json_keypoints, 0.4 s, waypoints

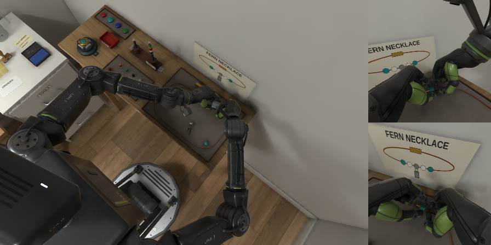R 597 -79 921, -6 47 -88, 100 0 -6, 4, tips 18 33 106, 18 60 108, 6 43 73, -10 41 64, -22 39 57. L 596 -57 937, 23 -59 -78, -92 13 -37, 3, tips 16 -34 125, 16 -60 126, 7 -44 66, -10 -42 59, -22 -41 53. Base. Camera 244 -186 1795, 23 20 -95, 65 -76 -1
{"right": {"points": [604.1, -135.8, 1026.9, 585.5, -79.2, 922.1, 609.3, -79.1, 920.6], "thumb": [17.5, 33.0, 106.1], "index": [18.2, 60.3, 107.6], "middle": [6.2, 43.5, 72.6], "ring": [-10.1, 41.1, 64.1], "little": [-21.6, 39.3, 57.4]}, "left": {"points": [568.4, 13.3, 1030.8, 585.2, -55.6, 933.3, 606.1, -58.5, 941.6], "thumb": [15.9, -34.2, 124.8], "index": [15.5, -59.9, 125.6], "middle": [6.9, -43.9, 66.4], "ring": [-9.8, -41.6, 58.8], "little": [-21.8, -41.2, 53.1]}, "base": [0.0, 0.0, 0.000]}

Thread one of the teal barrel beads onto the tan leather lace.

{"right": {"points": [603.6, -154.4, 1040.2, 584.1, -98.0, 935.3, 610.1, -98.0, 933.7], "thumb": [17.5, 32.3, 106.4], "index": [17.6, 62.5, 107.6], "middle": [5.7, 43.5, 74.1], "ring": [-10.1, 39.9, 65.8], "little": [-20.8, 38.9, 59.5]}, "left": {"points": [575.5, 6.8, 1023.9, 586.4, -63.3, 926.6, 605.7, -64.7, 931.8], "thumb": [16.6, -40.5, 122.9], "index": [16.9, -53.4, 123.6], "middle": [6.7, -43.7, 66.0], "little": [-21.5, -41.2, 53.2]}, "base": [0.0, 0.1, 0.000]}
